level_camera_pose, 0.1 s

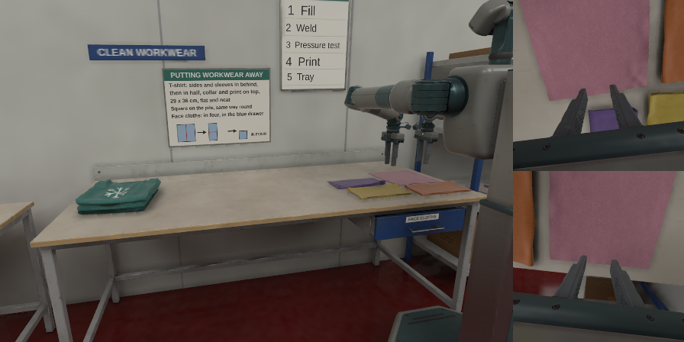R 921 387 1713, -1 100 5, -21 -5 98, 45. L 728 388 1677, 0 100 -1, 25 -1 -97, 43. Base. Camera 1285, 0 24 97, 100 2 0
R730597678499600505479495598045 L682597669500600499525499403043 B500500500

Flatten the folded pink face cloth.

R729598682500600501479499598045 L682598672501600500521500402043
